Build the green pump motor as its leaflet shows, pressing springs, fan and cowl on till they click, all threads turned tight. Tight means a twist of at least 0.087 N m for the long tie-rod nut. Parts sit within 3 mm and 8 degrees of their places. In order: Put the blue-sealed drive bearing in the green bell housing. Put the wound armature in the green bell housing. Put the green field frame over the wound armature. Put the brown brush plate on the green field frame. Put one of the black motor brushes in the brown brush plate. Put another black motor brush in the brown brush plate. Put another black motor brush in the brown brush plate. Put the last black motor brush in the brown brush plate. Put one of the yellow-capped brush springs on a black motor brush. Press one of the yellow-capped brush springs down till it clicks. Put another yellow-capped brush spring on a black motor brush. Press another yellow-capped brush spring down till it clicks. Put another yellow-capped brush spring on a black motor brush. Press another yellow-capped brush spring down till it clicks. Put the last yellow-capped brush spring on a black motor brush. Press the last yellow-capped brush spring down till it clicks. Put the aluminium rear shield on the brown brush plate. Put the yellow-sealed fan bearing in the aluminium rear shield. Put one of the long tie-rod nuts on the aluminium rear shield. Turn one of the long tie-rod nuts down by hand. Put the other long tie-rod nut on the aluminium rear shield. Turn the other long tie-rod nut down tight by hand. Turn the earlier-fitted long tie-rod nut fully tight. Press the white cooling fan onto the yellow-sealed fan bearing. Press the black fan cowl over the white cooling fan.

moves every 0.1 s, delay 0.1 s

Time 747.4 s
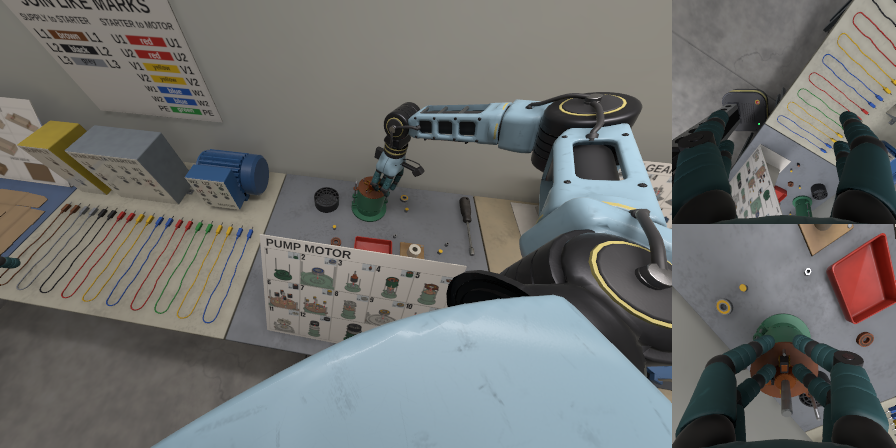C557 R538636372499600497436497423018t519483631i519517631m481517631r481483631e587553321 L375584271500600500457500590112t519566631i519434631m481434631r481566631e378542195 E474557

R501464499e505487497 Le500499500
R500466499
R500478499
R501489499
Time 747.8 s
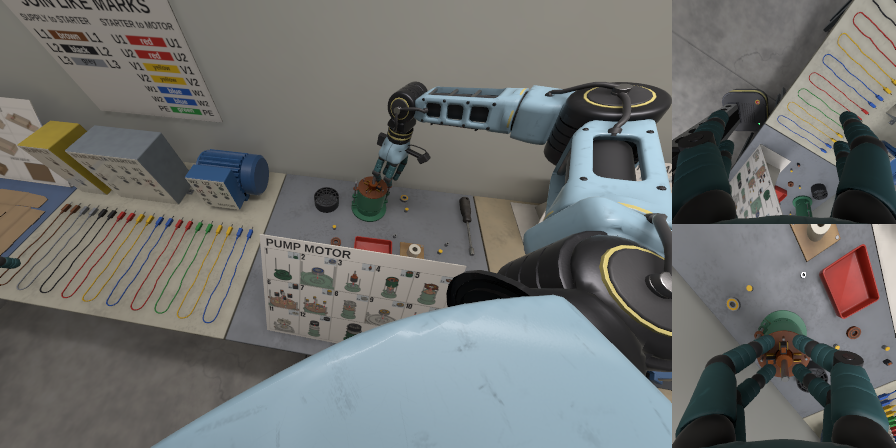C557 R538625373499600497436497423018t519483631i519517631m481517631r481483631e589549320 L375584271500600500457500590112t519566631i519434631m481434631r481566631e378542195 E474557

hold
R501499499
hold
hold
hold
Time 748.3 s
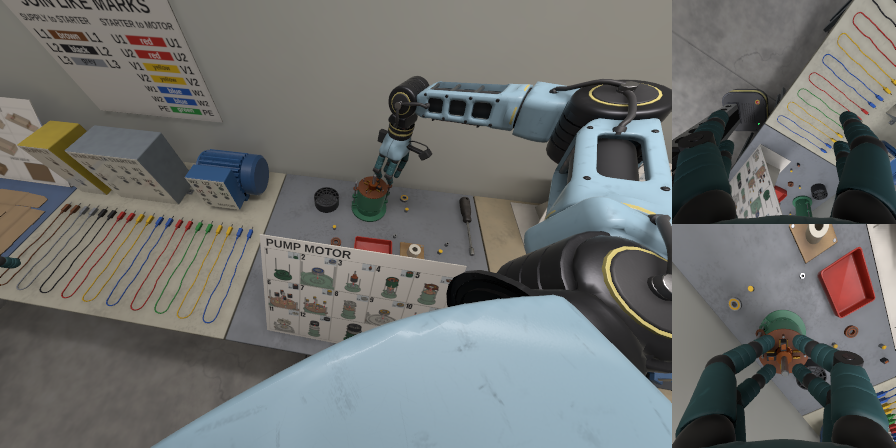C557 R538623373499600497436497423018t519483631i519517631m481517631r481483631e589548319 L375584271500600500457500590112t519566631i519434631m481434631r481566631e378542195 E474557

hold
hold
R501500499
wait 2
R491494492501496500500t500496500i500504500m500503500r500497500
R480490485501490501500
R464490476502480501500r500497500
R454495471502472502500t500499500
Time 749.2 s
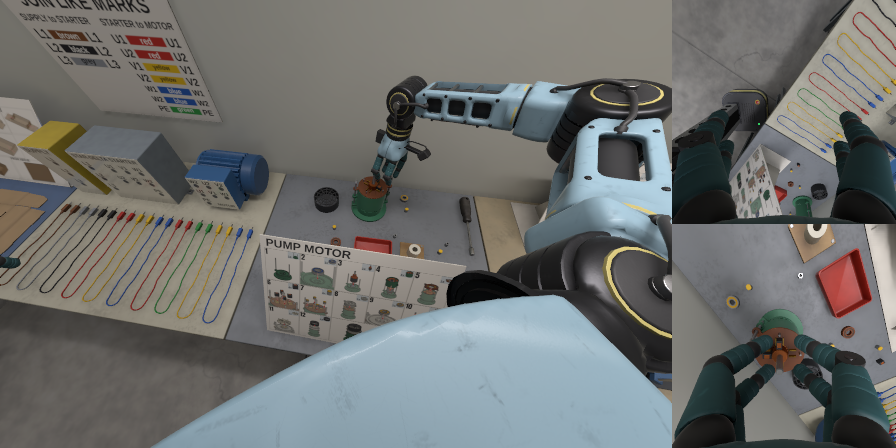C557 R536622371499600498439497421023t519480631i519519631m481519631r481481631e589548319 L375584271500600500457500590112t519566631i519434631m481434631r481566631e378542195 E474557

R447502469501465503500
R447507471501462503500
R449511473501460503500e471501515
R452512475501460504500e471502514
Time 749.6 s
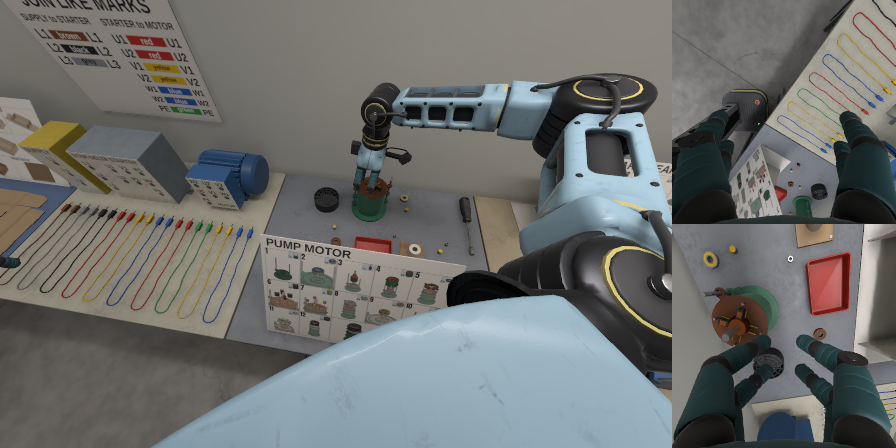C557 R519622361497600499472498404025t519479631i519521631m481520631r481479631e584548323 L375584271500600500457500590112t519566631i519434631m481434631r481566631e378542195 E474557

R455514476500460504500e470504513
R457515477500460504500e469506512
R459516478499460504500
R460517479499460504500
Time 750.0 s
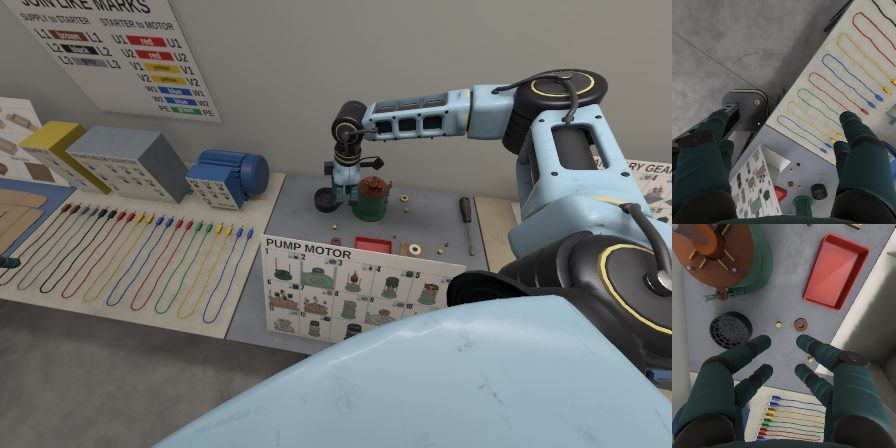C557 R503627353495600497520498402025t519479631i519521631m481520631r481479631e574549328 L376584271500600500457500590112t519566631i519434631m481434631r481566631e378542195 E474557

R460519479499460504500
R460521479499460504500
R459522478498460503500
R459524477498460503500
